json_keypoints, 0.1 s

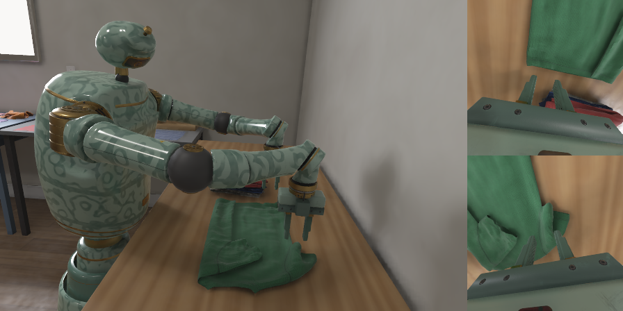R 628 -201 80, -1 1 -100, 100 -2 -1, 37. L 577 114 79, 0 -1 -100, -100 0 0, 34. Base. Camera 488 -887 501, -5 95 -30, 100 6 5
{"right": {"points": [628.6, -201.9, 200.0, 599.0, -200.8, 80.2, 656.2, -201.7, 79.7]}, "left": {"points": [577.1, 115.5, 199.4, 550.5, 114.2, 79.4, 604.4, 114.0, 79.5]}, "base": [0.0, 0.0, 0.000]}

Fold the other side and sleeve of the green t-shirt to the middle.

{"right": {"points": [647.1, -200.6, 196.2, 618.0, -199.6, 76.4, 675.2, -200.4, 76.1]}, "left": {"points": [588.8, 105.8, 190.8, 562.5, 104.5, 70.6, 616.4, 104.2, 70.9]}}
